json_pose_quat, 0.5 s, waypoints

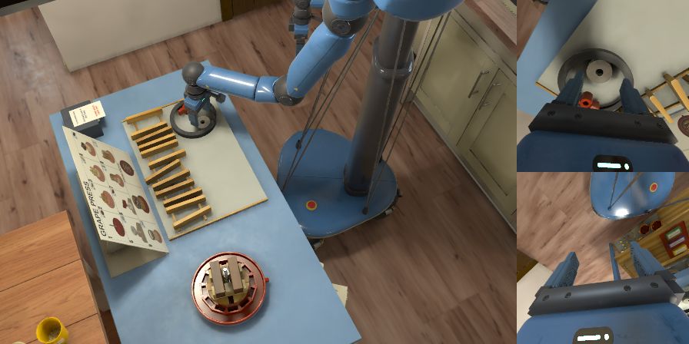R 176 -215 889, 0 0 -100, 0 100 0, 94. L 518 108 850, 2 0 -100, 42 91 1, 67. Base. Camera 206 1213 2355, 5 -51 -86, -100 -7 -2
{"right": {"position": [0.176, -0.215, 0.889], "rotation": [0.000, 0.000, -1.000, 0.000], "gripper": 0.094}, "left": {"position": [0.518, 0.108, 0.850], "rotation": [0.009, 0.215, 0.977, 0.002], "gripper": 0.067}, "base": [0.000, 0.000, 0.000]}

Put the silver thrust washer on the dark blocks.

{"left": {"position": [0.519, 0.099, 0.839], "rotation": [0.000, 0.252, 0.968, 0.002]}}
